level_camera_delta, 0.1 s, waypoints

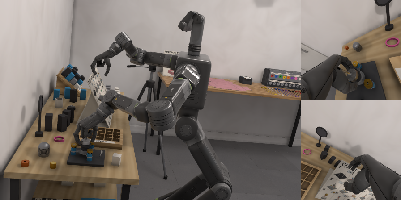R -226 378 1744, 0 100 0, -100 0 10, 45, tips 15 17 124, 24 77 125, 7 77 126, -10 40 66, -21 40 59. L -208 600 1326, -1 100 0, 88 0 47, 44, tips 15 -17 125, 24 -76 125, 6 -76 125, -10 -41 66, -22 -39 60. Base. Camera 690, 4 27 96, 99 -14 0

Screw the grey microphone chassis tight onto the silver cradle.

R500500500500500500499t499500500i500499500m500500500r500500500l500500500 L500500500500495499489t500495500i500505500m500505500r500500500l500500500 B500500500
